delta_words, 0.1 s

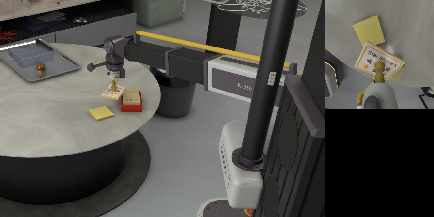R -131 845 1505, 0 100 0, -48 0 88, 0. Camera 935, 4 52 85, 100 -7 0

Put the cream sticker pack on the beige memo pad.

R right 41 away 28 ccw 10
